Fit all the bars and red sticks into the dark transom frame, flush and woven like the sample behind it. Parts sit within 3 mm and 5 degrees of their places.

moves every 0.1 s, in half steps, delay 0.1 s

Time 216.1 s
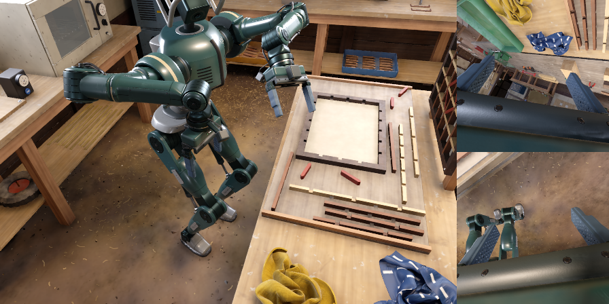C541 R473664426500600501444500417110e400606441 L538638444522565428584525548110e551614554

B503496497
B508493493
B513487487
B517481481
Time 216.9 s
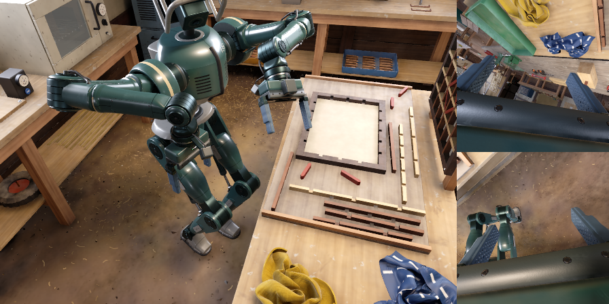C541 R463664407499600501437500422110e391606428 L530638420515565426588525540110e552614525

B534463463
B535461461
B536461460
B535462461
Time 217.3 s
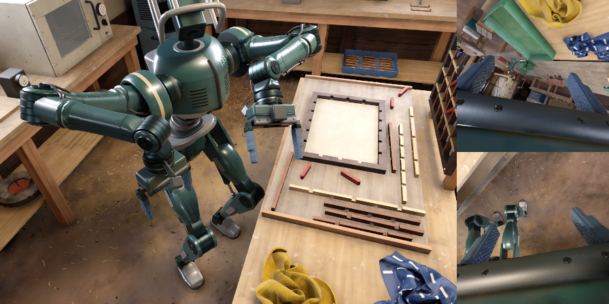C541 R449664386500600501429500430110e379606414 L516638391507565425592525530110e551614492

B535462461
B534463463
B532465465
B529469468
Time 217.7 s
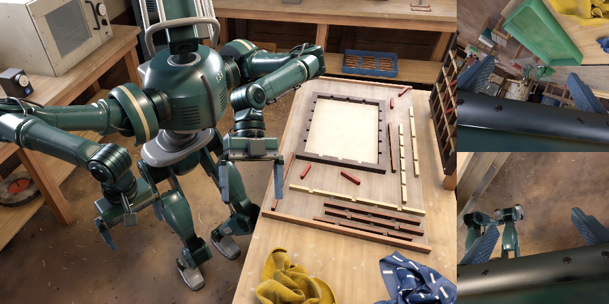C541 R432664365500600501421500439110e366606401 L500638363498565424595525520110e546614460

B525472471
B522477476
B518481481
B514486486
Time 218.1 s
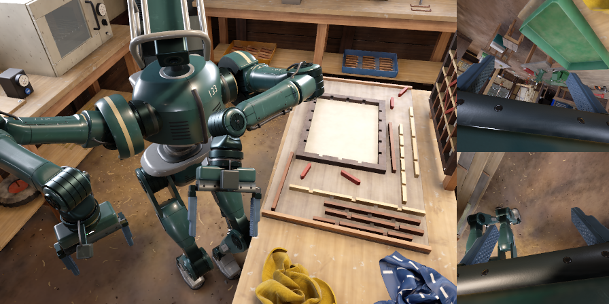C541 R419664352500600501416501445110e357606394 L486638344492565425596525512110e540614439

B508491491
hold
hold
hold
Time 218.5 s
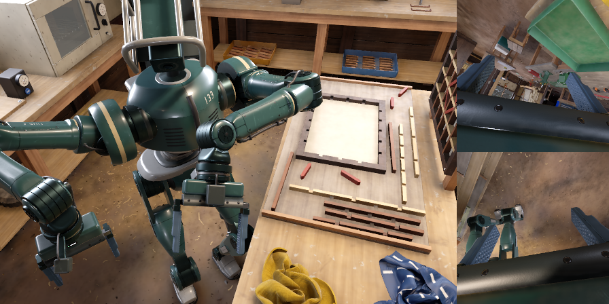C541 R415664349500600501415500447110e355606392 L482638339490565425596525510110e539614434

hold
hold
hold
hold
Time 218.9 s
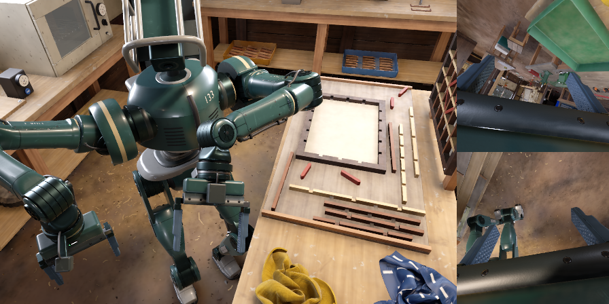C541 R415664349500600501415500447110e355606392 L482638340490565425596525510110e539614435

L510502507502492500460
L521504515504484498460
L538508529508476499460
L553514542510468499460
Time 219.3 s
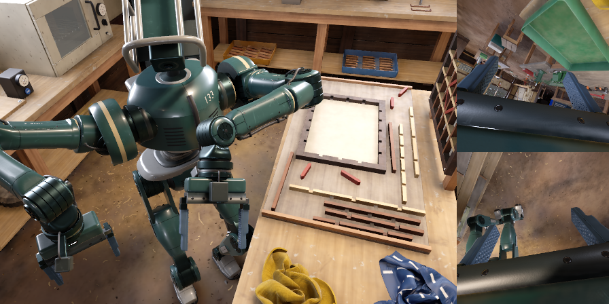C541 R415664349500600501415500447110e355606392 L486639343498568426595524520090e540612436

L570518555512464501460
L582520566512464501460
L587524572512466501460
L587528574512466503461
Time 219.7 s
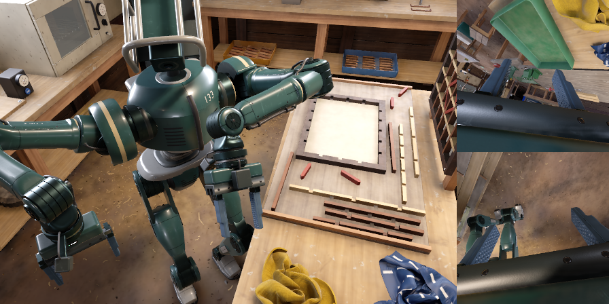C541 R415664349500600501415500447110e355606392 L503643356516573434586522546054e548609444

L585532574512464503500
L585534574512464503500
L585538576512464505500
L585538576512464505500
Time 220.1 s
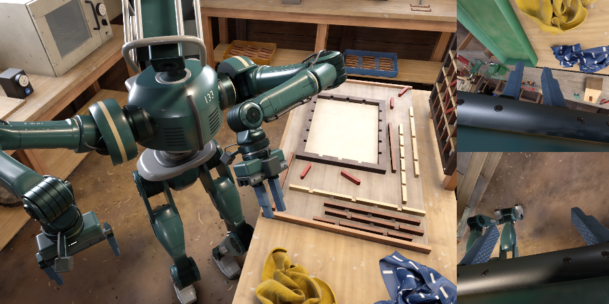C541 R415664349500600501415500447110e355606392 L518649370528578444573520565024e556609451

L585542576512464507500
L583542576512464507500e540512555
L579544576512464507500
L579544576510464507500
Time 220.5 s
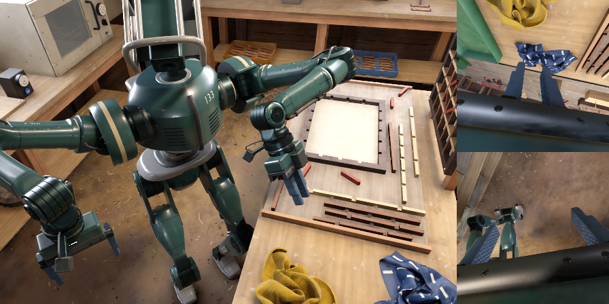C541 R415664349500600501415500447110e355606392 L536658386537584459552517583024e566612462

L581548578509464509500
L579548578507464509500
L577548575507466509500
L577548575507466511500
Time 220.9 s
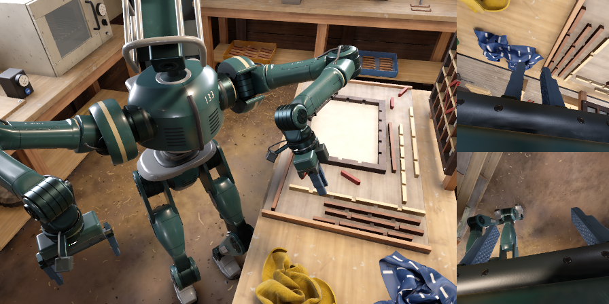C541 R415664349500600501415500447110e355606392 L555669404540588476525514596024e576620479

L577550575505464510500e523530574
L577550575505464510500
L577548573505464510500
L577548575503464510500
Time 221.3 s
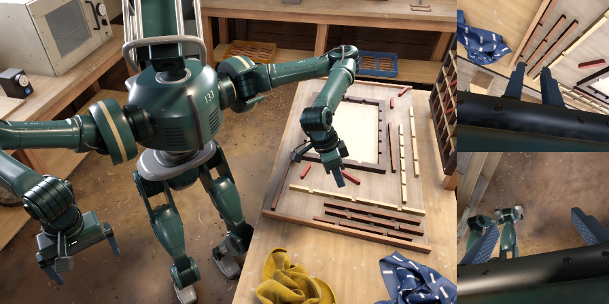C541 R415664349500600501415500447110e355606392 L572680420537592490498511599024e580627495

L577548575503464510500
L575548573501466510500
L575546573501466512500
L575544571501466512500
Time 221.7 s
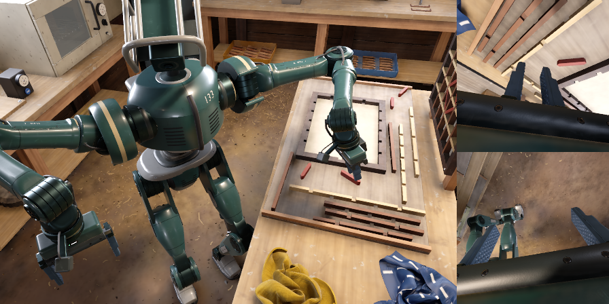C541 R415664349500600501415500447110e355606392 L588690436530595500472509595024e580635511

L577542571499464510500
L577542571499464510500
L577540571499464510500
L577538569497466510500
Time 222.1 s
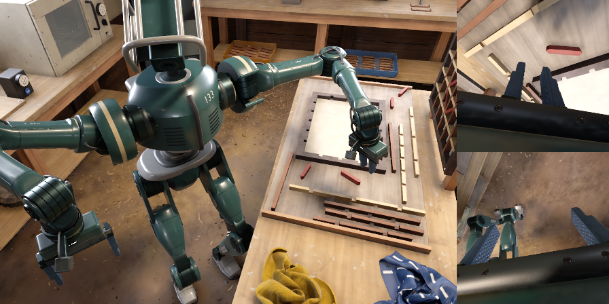C541 R415664349500600501415500447110e355606392 L605699451521597507447506584024e578640521

L579534570495466510500
L579532570495464510500
L582530568495464510500
L582528566495466510500
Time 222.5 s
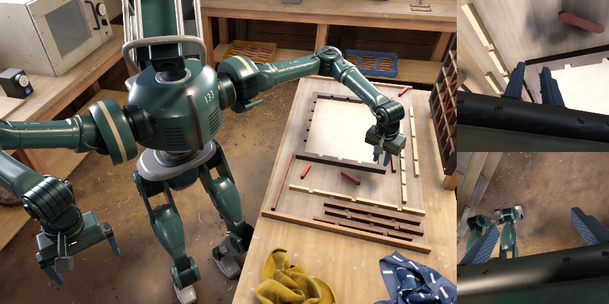C541 R415664349500600501415500447110e355606392 L622706466512599508426503568024e576642526

Re500500500 L586524564493466508500e505496488
L588520562493466508500
L581514554491464507500
L565514541492466505500
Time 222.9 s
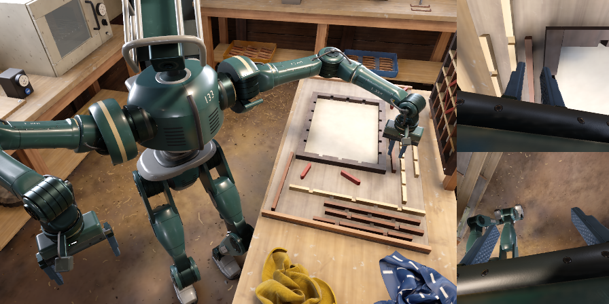C541 R415664349500600501415500447110e355606392 L639711479503600504412501547024e578642521

L552510526494472504500
L539506515496480504500
L522502505498488502500
hold
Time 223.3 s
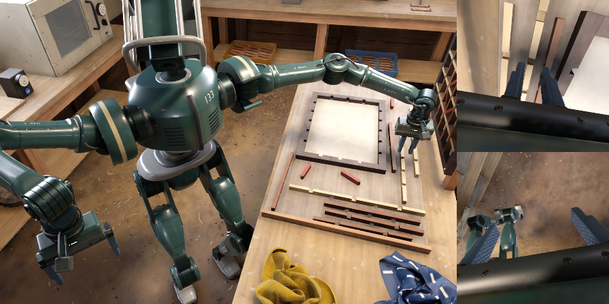C541 R415664349500600501415500447110e355606392 L648712483500600500405500532024e580643512

hold
hold
L500514500498500500500
L502530500496500500500
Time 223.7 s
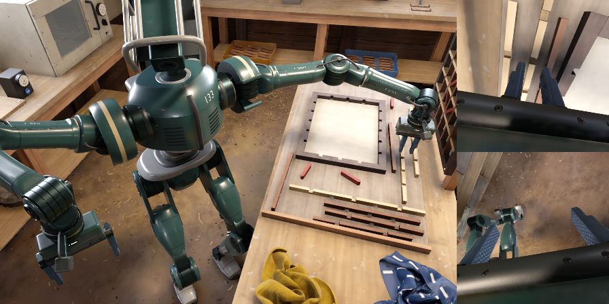C541 R415664349500600501415500447110e355606392 L648713483500600500405500532024e580644512

L502542500
L500546500
L498538500
L500526500
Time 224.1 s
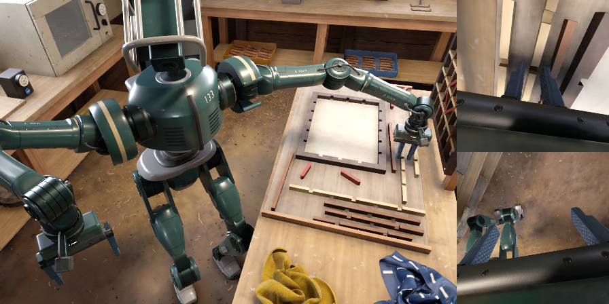C541 R415664349500600501415500447110e355606392 L648721483500600499405501532024e580646511

L500514500
hold
hold
L500500500500500500476
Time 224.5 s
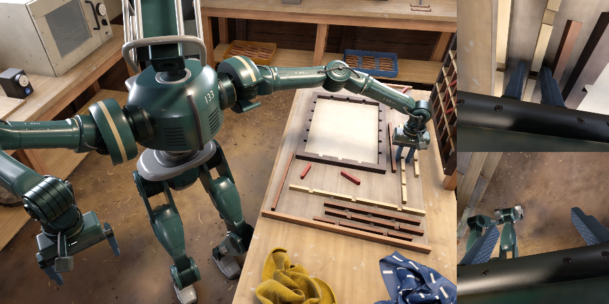C541 R415664349500600501415500447110e355606392 L648724483500600498405501532024e580648510

hold
hold
hold
hold
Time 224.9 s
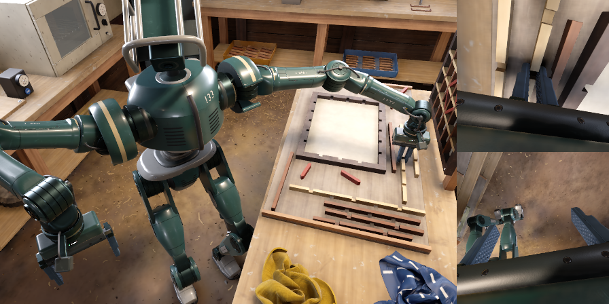C541 R415664349500600501415500447110e355606392 L648724483500600498405501532011e580648510

hold
L500482498
L500464500
L493454508
L485452519
